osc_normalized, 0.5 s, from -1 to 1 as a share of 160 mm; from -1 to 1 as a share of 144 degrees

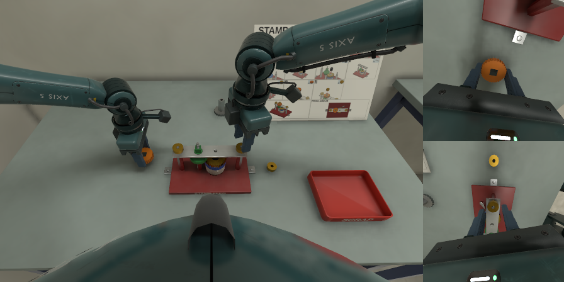R 424 -74 137, 0 -1 -100, -96 -29 0, 36. L 456 197 33, 0 0 -100, -100 -1 0, 49. Base. Head 0 50. Camera 106 0 511, 64 0 -76, 0 -100 0

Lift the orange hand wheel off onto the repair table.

[0.003, 0.002, -0.062, -0.001, 0.000, -0.006, 0.34, -0.005, 0.001, -0.065, 0.000, 0.000, 0.000, 0.28, 0.000, 0.000, 0.000, 0.000, 0.000]
